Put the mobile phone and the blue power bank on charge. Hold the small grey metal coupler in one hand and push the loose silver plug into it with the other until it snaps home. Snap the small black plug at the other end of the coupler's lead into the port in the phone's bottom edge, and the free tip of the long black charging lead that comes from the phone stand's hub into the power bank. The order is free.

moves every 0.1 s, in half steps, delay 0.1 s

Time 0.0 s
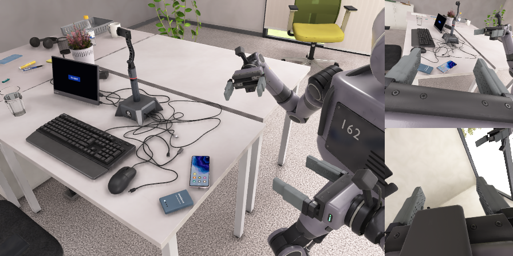C535 R533615453468507405590471467094e600664504 L545610364442506581581499558094e615657283

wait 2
R497502499
R493502494500498500500
R490504489499494498500e483500500
R484506487501494497500e474502499
R481510484501492497500e470502498
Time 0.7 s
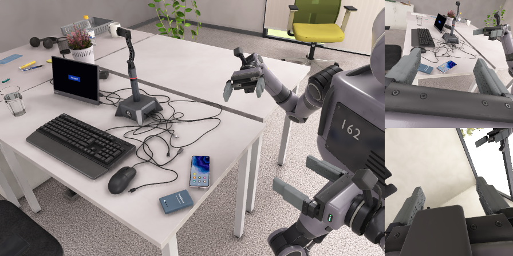C535 R532616452470507405591471469094e599664504 L545610364442506581581499558094e615657283

R477512479503490497500e466500500
R475514473503488497500e460498500
R471516468505488496500e455498500
R470520464507488495500e450494497
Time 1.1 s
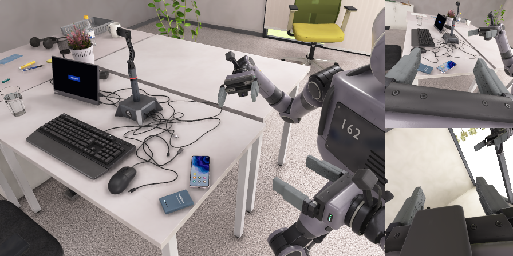C535 R527618448477509403592469475094e591664504 L545610364442506581581499558094e615657283

R468522459511486494500e448490498
R467526457512486493500e444488499
R466530455515486494500e442484500
R466534453519486495500e442480500
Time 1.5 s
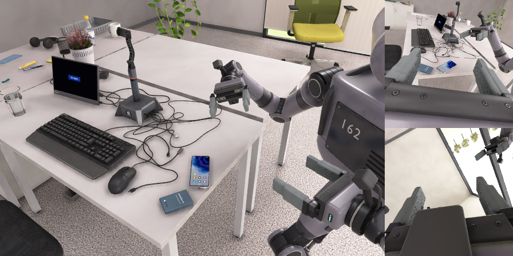C535 R520622439487517402593467482094e580662503 L545610364442506581581499558094e615657283

R466538453523486494500e442474498
R467544457526488495500e444470499
R466550461530490493500e447468500
R467554469532492495500e448464502
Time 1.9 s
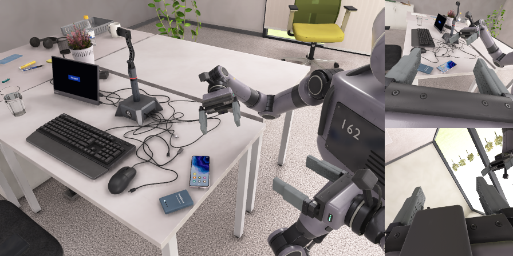C535 R513631430498532405593466486094e568657503 L545610364442506581581499558094e615657283

R466558478535494496500e452460503
R464560490537496497500e456456503
R464562501539498496500e459452504
R462564514542500497500e464452507
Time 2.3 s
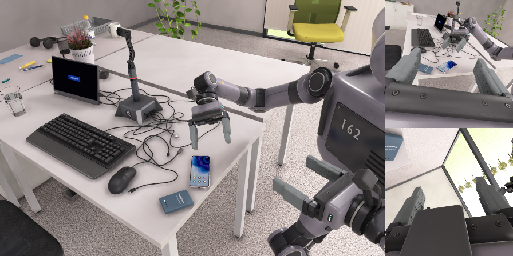C535 R506643425504555416593466482094e557649503 L545610364442506581581499558094e615657283

R462564529542502497500e469452507
R463562544542504497500e476452509
R463558556542508497500e483454511
R464552564542510499500e485454510
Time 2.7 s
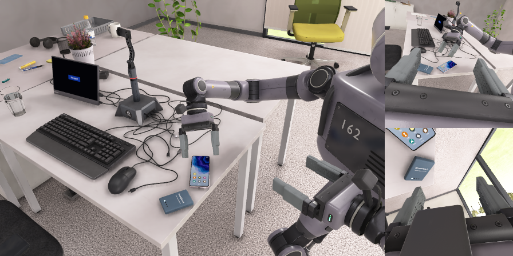C535 R498656430504577436592471472094e551639504 L545610364442506581581499558094e615657283

R465546573540510500500e489456510
R468542582538512499500e494458513
R472536587535512498500e496460512
R477528587533512498500e500464513
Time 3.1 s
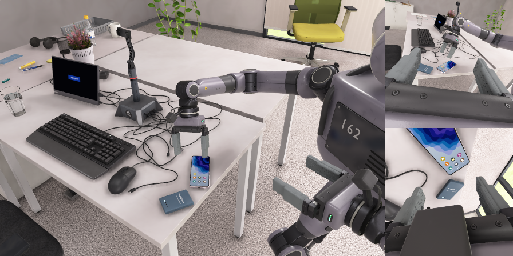C535 R490666445501592461589481458094e548629506 L545610364442506581581499558094e615657283

R481522586532512499500e502470510
R486518582527512498500e503476509
R490514576525512499500e503476509
R492510571523510498500e505480509
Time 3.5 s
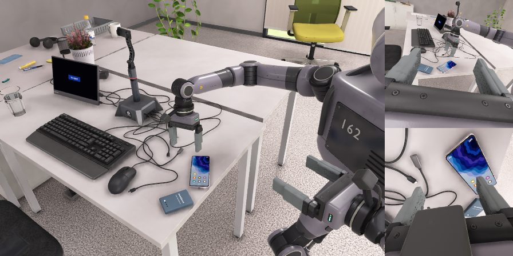C535 R486671463500598482584491447094e548623509 L545610364442506581581499558094e615657283

R495506562519510499500e505486507
R497506550515508499500e505486507
R499504539512506498500
R500502528508504499500
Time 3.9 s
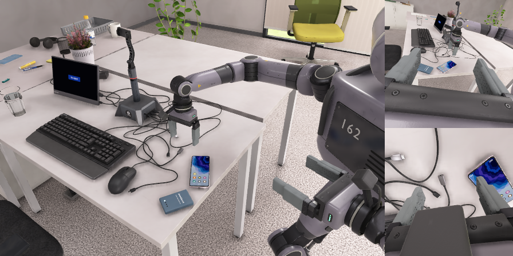C535 R485673476500600496580498440094e549619510 L545610364442506581581499558094e615657283

R500500517
hold
hold
hold
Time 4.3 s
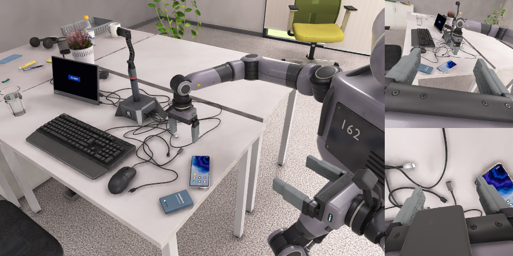C535 R484673480500600500579500438094e550619511 L545610364442506581581499558094e615657283

hold
R499504498502498499460
R497506497504498499460
R494510496505496496460
R493514492507492495460
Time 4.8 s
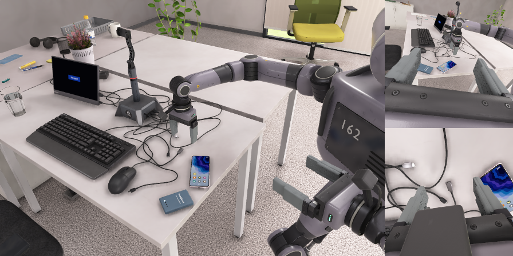C535 R484674480501600501579500439067e549619510 L545610364442506581581499558094e615657283

R492520490509492495467
R490522489507492495500
R486530486505494496500
R482538481
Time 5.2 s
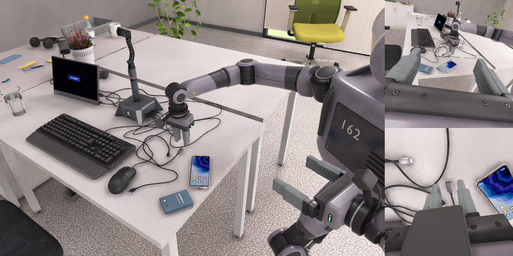C535 R482678478504600506583500444020e545621506 L545610364442506581581499558094e615657283

R485538482
R489534487
R496524495
R501516504
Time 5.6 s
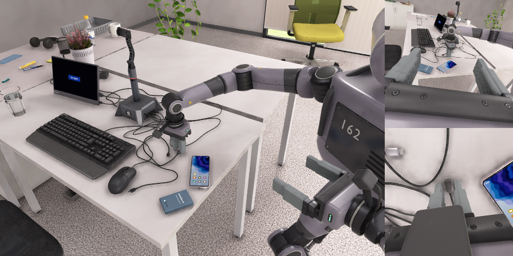C535 R479686475505600507583500445020e541624501 L545610364442506581581499558094e615657283

R507508512
R511502517
R510500515
R509500512
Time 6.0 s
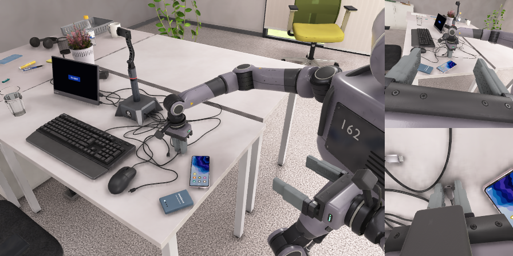C535 R481687477505600507583500445020e543625503 L545610364442506581581499558094e615657283

hold
hold
hold
R501500502500500500479
hold
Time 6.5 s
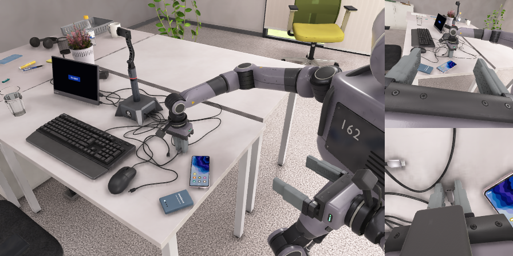C535 R481688478504600507583500445020e544624504 L545610364442506581581499558094e615657283

hold
hold
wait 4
R500492500 L495508510500500500460
R499480498 L489520523499500498460
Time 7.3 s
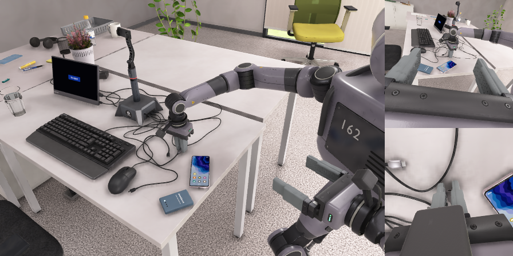C535 R482688478504600507583500445012e544624504 L545610364442506581581499558094e615657283

R502468495500494500500 L480536539497500499460
R507462489500488500500 L474548552496500500500
R514464480498480501500 L470556564495502498460
R519474470496470500500 L468560569497502497481
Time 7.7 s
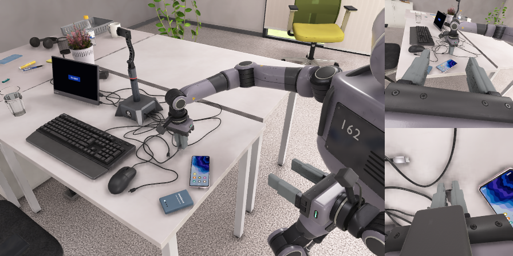C535 R482682477504600507585501448012e544622505 L541617371442508581581499558053e611661288

R524482466496464500500 L466562570497500497500
R523486464496464500500 L467562567495500498500
R525486463494464502500 L467562567495500498500
R524486461494462502500 L468562569495500498500
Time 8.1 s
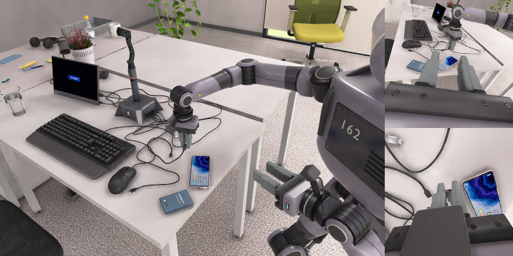C535 R487677471502600506595500470012e546621507 L534629386443511581582499557034e606667299

R525486463494462500500 L468562569495500498500
R525488463496462500500 L467562567495502498500
R525492463496462500500 L467562567497502497500
R524494461496462500500 L467560567497500497500
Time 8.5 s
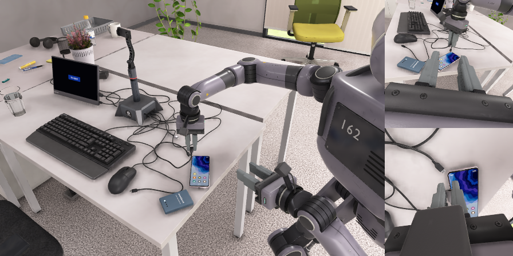C535 R492674463500600502600500497012e547620508 L527642400444515581582500557034e602670311

R526496461495462498500 L468562569497500497500
R526498461495462498500 L467560567495500498500
R527498462495464498500 L467560567495500498500
R525498463495464498500 L465560568
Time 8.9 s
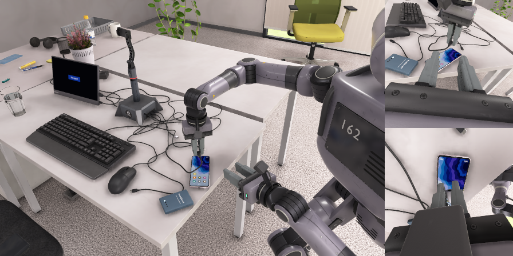C535 R498674455501600499597500524012e546621508 L520655415445518581583500556034e599672323

R524498466495464498500 L468558563497500497500
R522498468495466498500e494494496 L470552558497500497500
R518498474496474500500e497494499 L478540544497500499500
R511498483498484501500 L484526527497500499500
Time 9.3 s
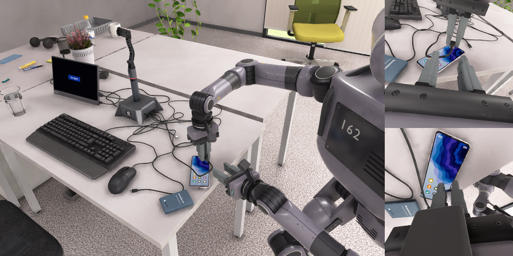C535 R503673448503600496587499549012e545621506 L513667429446522581583500556034e594670334

R505500492 L492514512
hold
hold
hold
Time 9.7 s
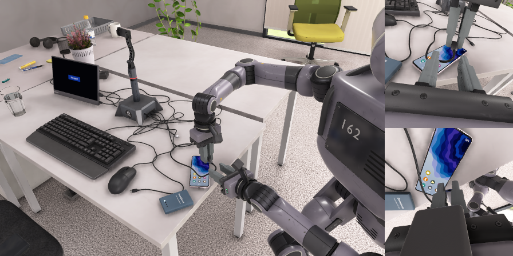C535 R504673445503600496584500555012e545621506 L511671433446523581583500556035e592668337

hold
Le490492489
L498498501e476480475
Le467472468
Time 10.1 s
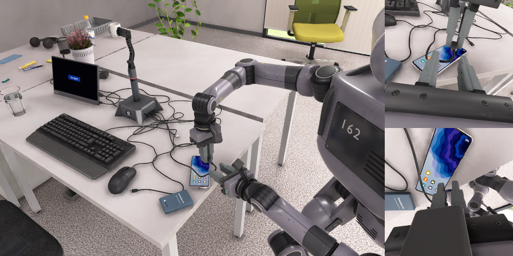C535 R504673446503600496584500555012e545621506 L511671433446523581583500556035e591667336

Le465470468
Le468470471
Le472470476
L500498500500500500493e476472481
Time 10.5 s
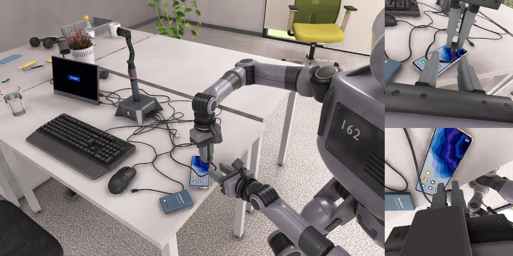C535 R504673446503600496584500555012e545621506 L511671433446523581583500556035e585662330

L503492501e486482490
L501486504e495492498
L500486513501502502500
L496490523
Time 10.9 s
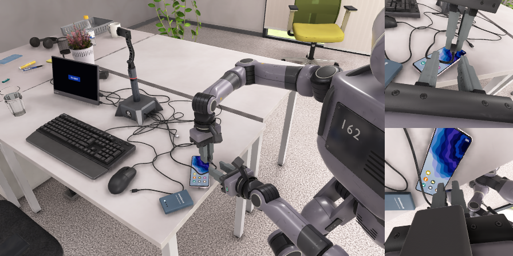C535 R504673446503600496584500555012e545621506 L511669433446523581583500556032e581658328

L492502531
L489512534
L488516530
L488512526
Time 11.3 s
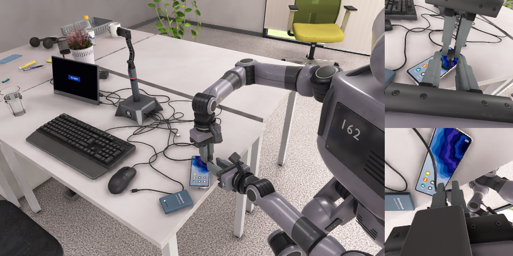C535 R504673446503600496584500555012e545621506 L509670439446522581583501555028e580656333

L492508518
L497504514
hold
hold
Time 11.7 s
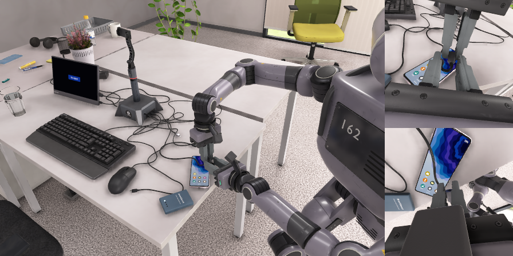C535 R504673446503600496584500555012e545621506 L507671442446522581583501555028e578655337

L501500502502500499472
hold
hold
L501500504
hold
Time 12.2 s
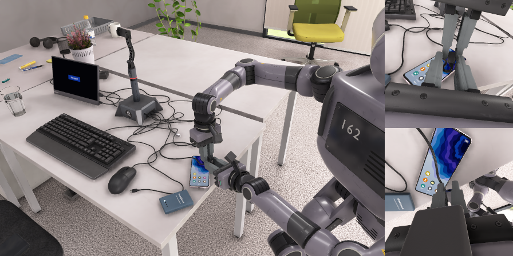C535 R504673446502600496584500555012e545621506 L508671442446522581583500555014e579655338

hold
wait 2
R503500497499500498511
hold
hold
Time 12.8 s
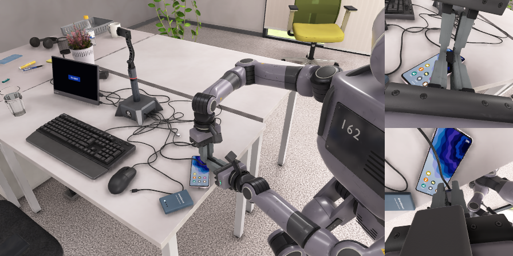C535 R504673446502600496583500555012e545621506 L508671443446522582584500555013e578654338

hold
hold
hold
R499500503
R495500508
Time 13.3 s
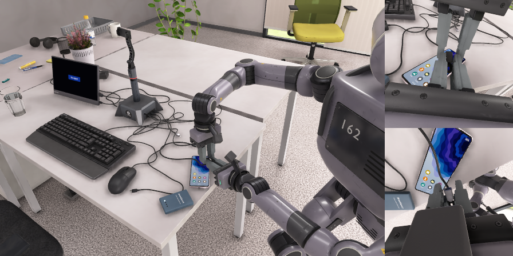C535 R505673445503600496583500555023e545621506 L507671443446522581583500555013e578655338

R488500519
R476500539500496500500
R466500557501492502500
R455502574501488502500
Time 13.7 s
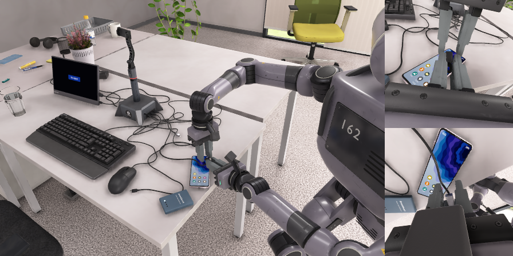C535 R502673449503600496583500556023e546620507 L507671443446522581583500555013e578655338

R448502583501484502500
R445502588503480501500
R444502591503478501500
R444502591503478503500
